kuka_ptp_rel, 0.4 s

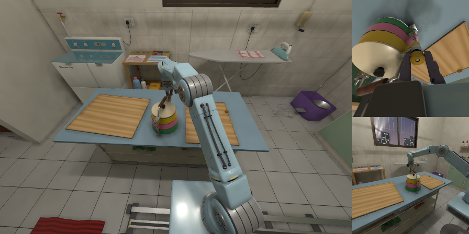R joints -25 49 -1 58 -24 87 -57, 655 267 186, 0 0 -100, 82 -57 0, 27. Torso joints 468. Base. Camera 19 188 674, 67 3 -74, 4 -100 0

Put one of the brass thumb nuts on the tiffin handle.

PTP_REL {A1 -4.04, A2 2.48, A3 -10.18, A4 -4.22, A5 7.06, A6 3.35, A7 41.70}
GRIP(19.0)
